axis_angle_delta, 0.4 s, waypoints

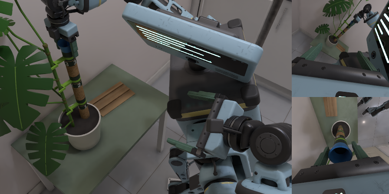R 565 -119 576, 1 1 -100, -86 50 0, 70. L 157 256 724, 71 -52 -47, -34 -84 41, 110. Base. Camera 224 615 1226, 4 -64 -77, -100 -8 2

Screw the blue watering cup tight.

right position: -8.8 -11.7 0.7; rotation: -0.50 0.12 0.86 14.4
